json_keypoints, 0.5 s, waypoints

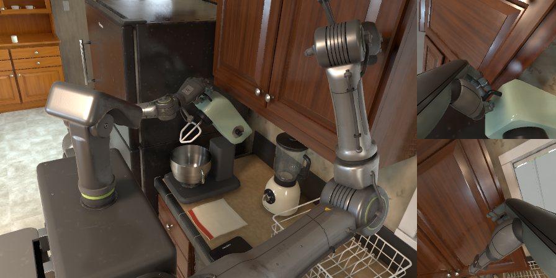R 655 34 1781, 36 82 -44, 93 -28 24, 114, tips 18 -13 147, 25 124 148, 5 125 149, -15 125 145, -33 123 122. L 661 662 1409, 75 47 -47, -53 0 -85, 19, tips 18 -36 147, 26 -73 149, 5 -74 149, -15 -74 145, -33 -76 130. Camera -24 -520 1965, 45 74 -50, 87 -49 6
{"right": {"points": [611.4, -64.3, 1833.0, 592.9, 53.5, 1764.5, 717.5, 15.3, 1796.6], "thumb": [17.7, -12.6, 147.0], "index": [25.1, 124.1, 148.4], "middle": [4.7, 124.6, 149.1], "ring": [-14.9, 125.1, 144.7], "little": [-33.4, 122.9, 122.4]}, "left": {"points": [571.6, 605.3, 1465.2, 651.0, 661.5, 1392.4, 671.8, 661.6, 1425.7], "thumb": [17.6, -36.3, 146.6], "index": [25.6, -73.2, 148.8], "middle": [4.8, -73.7, 148.7], "ring": [-14.7, -74.4, 144.5], "little": [-32.7, -75.6, 130.2]}}

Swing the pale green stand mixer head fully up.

{"right": {"points": [612.5, -63.0, 1832.7, 594.0, 54.8, 1764.3, 718.5, 16.7, 1796.4]}, "left": {"points": [547.9, 593.8, 1476.6, 620.8, 649.6, 1393.0, 654.3, 650.8, 1447.3], "thumb": [19.0, -21.9, 148.0], "index": [24.5, -81.3, 148.8], "middle": [4.8, -81.7, 148.7], "ring": [-14.7, -82.4, 144.5], "little": [-32.7, -84.4, 130.2]}}
